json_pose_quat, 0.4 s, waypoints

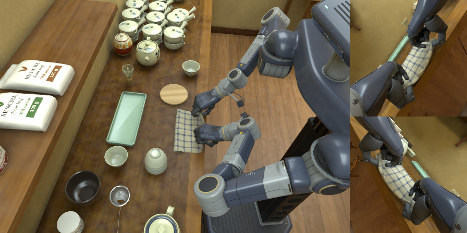R 316 -242 10, 26 2 -97, 91 33 25, 9, tips 17 30 107, 18 64 108, 6 43 72, -10 41 64, -21 39 58. L 322 -102 11, 26 2 -96, -82 54 -21, 9, tips 17 -30 107, 18 -64 108, 6 -44 72, -10 -41 62, -21 -40 57. Base. Camera 509 486 952, -7 -61 -79, -100 8 3
{"right": {"position": [0.316, -0.242, 0.010], "rotation": [0.101, 0.573, 0.809, 0.083], "gripper": 0.009, "thumb": [0.017, 0.030, 0.107], "index": [0.018, 0.064, 0.108], "middle": [0.006, 0.043, 0.072], "ring": [-0.010, 0.041, 0.064], "little": [-0.021, 0.039, 0.058]}, "left": {"position": [0.322, -0.102, 0.011], "rotation": [0.121, -0.477, 0.869, -0.053], "gripper": 0.009, "thumb": [0.017, -0.030, 0.107], "index": [0.018, -0.064, 0.108], "middle": [0.006, -0.044, 0.072], "ring": [-0.010, -0.041, 0.062], "little": [-0.021, -0.040, 0.057]}, "base": [0.000, 0.000, 0.000]}

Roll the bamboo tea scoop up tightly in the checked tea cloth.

{"right": {"position": [0.315, -0.242, 0.017], "rotation": [0.092, 0.574, 0.810, 0.081], "gripper": 0.018, "thumb": [0.017, 0.020, 0.108], "index": [0.016, 0.074, 0.108], "middle": [0.006, 0.043, 0.074], "ring": [-0.010, 0.040, 0.066], "little": [-0.021, 0.039, 0.059]}, "left": {"position": [0.322, -0.102, 0.018], "rotation": [0.109, -0.478, 0.871, -0.045], "gripper": 0.017, "thumb": [0.017, -0.020, 0.106], "index": [0.016, -0.074, 0.107], "middle": [0.006, -0.044, 0.074], "ring": [-0.010, -0.041, 0.065], "little": [-0.021, -0.040, 0.059]}}
